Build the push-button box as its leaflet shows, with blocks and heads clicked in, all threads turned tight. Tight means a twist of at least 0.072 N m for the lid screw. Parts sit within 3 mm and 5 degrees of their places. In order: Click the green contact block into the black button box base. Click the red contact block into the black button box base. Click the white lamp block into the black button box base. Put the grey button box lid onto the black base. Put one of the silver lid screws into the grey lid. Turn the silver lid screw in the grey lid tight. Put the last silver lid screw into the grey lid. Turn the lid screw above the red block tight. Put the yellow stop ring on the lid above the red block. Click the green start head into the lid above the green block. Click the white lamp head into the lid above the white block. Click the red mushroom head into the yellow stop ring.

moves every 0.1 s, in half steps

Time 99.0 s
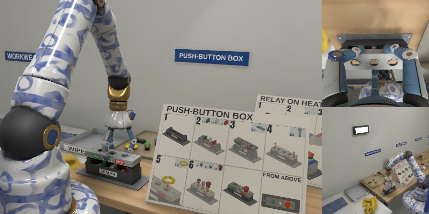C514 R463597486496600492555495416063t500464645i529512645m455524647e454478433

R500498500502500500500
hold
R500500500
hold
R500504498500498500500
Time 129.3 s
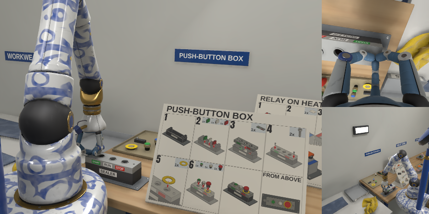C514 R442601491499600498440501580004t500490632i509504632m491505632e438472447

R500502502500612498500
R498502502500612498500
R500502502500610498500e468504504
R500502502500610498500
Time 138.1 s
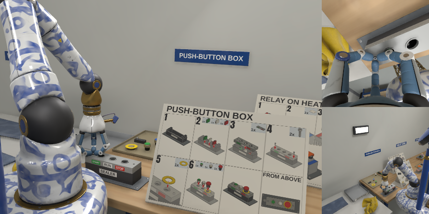C514 R443602491500600499527499404011t500486631i511507632m488506632e408480449

R500500500500390502500t500498501i502501501
R500500500500390502500
R500502500500392502500t500499501
R500502500500390502500m501500500
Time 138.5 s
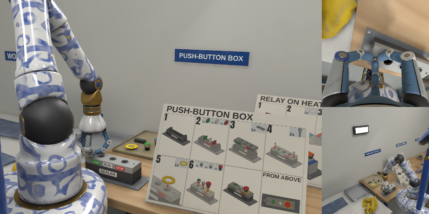C514 R443602491500600499588499452014t500485632i512507632m487507632e417476448

R500502500500390502500i502500501e532492500
R500502500500390502500t500502501i499499501m502499501
R500502500500390502500t500504501i497498501m503498501
R500502500498390502500t500504501m504498501
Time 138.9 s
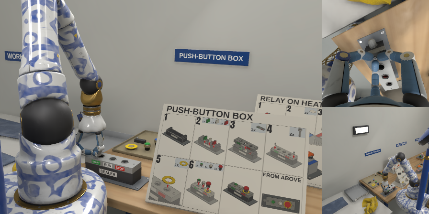C514 R443602491500600499596500529009t500487632i511507632m489506632e424474447

R502502500498392502500t500504501i497498501m504498501
R500504500500400502500t500504500i497497500m502500500
R500504500500438502500t500500499i500499500
Rt500502498i497497497m504499497
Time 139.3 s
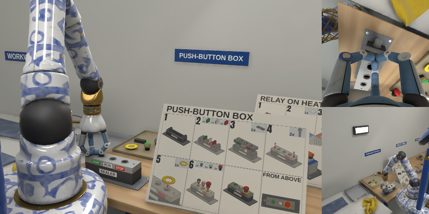C514 R443601491499600499558501582004t500490633i508506633m491504633e429473447

Rm505498497
hold
R500502500500504500500
R502502500500514500500
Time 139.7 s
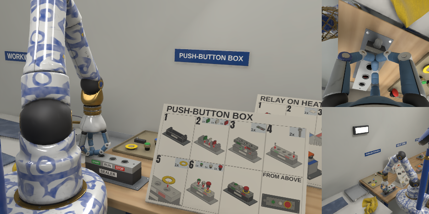C514 R443602491499600499557501582004t500489632i508505632m491504632e429473447

R502504498500524500500
R502504498498530500500
R500504498498532500500
R500504500500532500500
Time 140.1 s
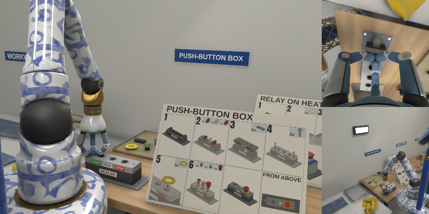C514 R443602491499600499572502569004t500489632i509504632m492505632e428473447

R500504500500532498500i496499498m503498498
R500504500500532498500
R502504500500532500500
R502504500500530500500
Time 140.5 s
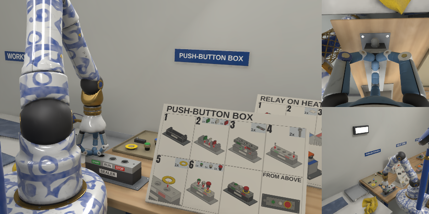C514 R443602491499600499585501552004t500489632i509505632m492504632e427473447

R502504500498530500500
R502504500498532500500
R502504500500532500500
R502504500500532498500
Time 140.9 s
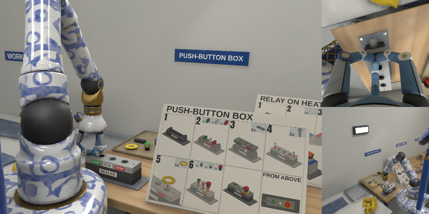C514 R443602491499600499594501534004t500489632i509505632m492504632e425474447

R502504500500532498500
R502504500500532500500
R502504500500532500500e484506505
R502504500500530500500
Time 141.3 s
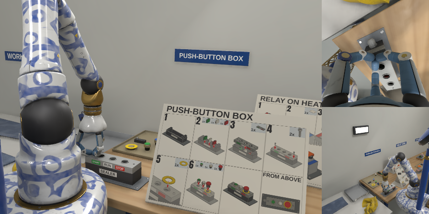C514 R443602491499600499599501513004t500489632i509505632m492505632e423474447

R502504500500530500500
R502504500498532500500i496499498m502497498
R502504500498532498500
R502504500500532498500
